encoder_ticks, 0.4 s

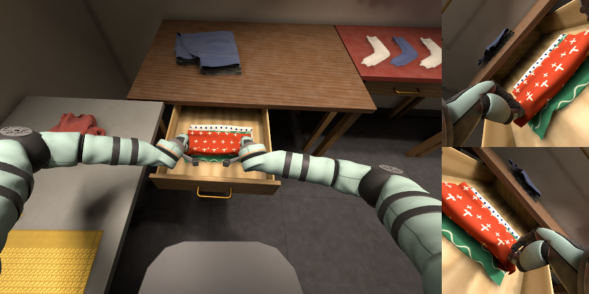R joints 51 34 -71 95 30 -84 112, 517 -87 703, 12 -1 -99, 99 -6 12, 0, tips 15 40 101, 18 48 105, 3 43 103. L joints 68 45 -95 96 29 -65 119, 529 135 701, 12 -1 -99, -99 7 -12, 0, tips 10 -37 103, 17 -35 103, 3 -43 106. Torso joints 214. Base. Head 0 49. Camera 153 0 1322, 53 0 -85, 0 -100 0
2634,2430,1239,3127,2392,1087,3317,0,15,40,101,18,48,105,3,43,103,2822,2558,967,3145,2377,1306,3405,0,10,-37,103,17,-35,103,3,-43,106,214,0,0,2048,2049,2603

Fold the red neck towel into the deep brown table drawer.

2653,2442,1256,3138,2414,1078,3304,0,18,65,86,16,24,93,4,36,99,2849,2568,977,3151,2406,1305,3387,1,18,-70,82,15,-18,92,5,-27,97,214,0,0,2048,2049,2601
